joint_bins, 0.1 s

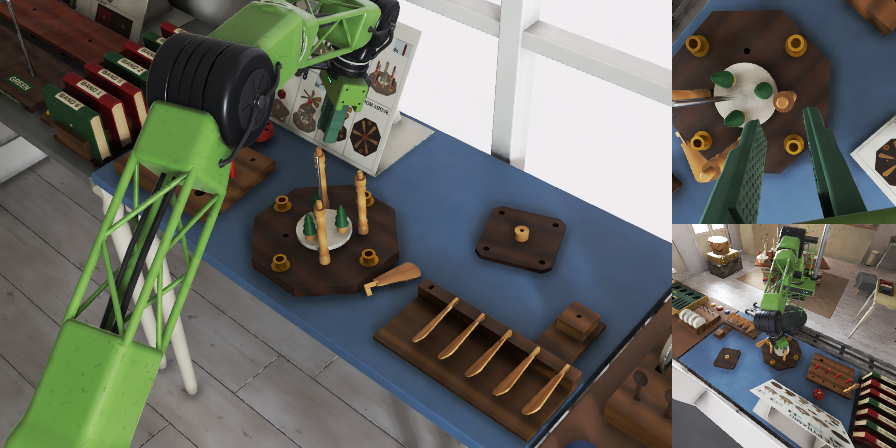R joints -2 53 61 15 80 44, 1020 97 953, -23 25 -94, 73 68 0, 30. Torso joints 557. Base. Camera -95 -575 1950, 63 37 -68, 46 -89 -6

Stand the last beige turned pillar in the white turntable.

128 128 128 128 128 128 74 128 129 129 129
